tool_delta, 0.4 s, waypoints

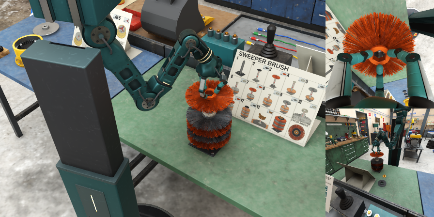R 111 927 1132, 0 100 1, -100 0 5, 41, tips 0 -28 150, 25 15 151, -26 15 151. Base. Camera 1217, -5 66 75, 100 7 0

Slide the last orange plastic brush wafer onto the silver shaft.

R499500515500501500485t500524488i466480478m534481479
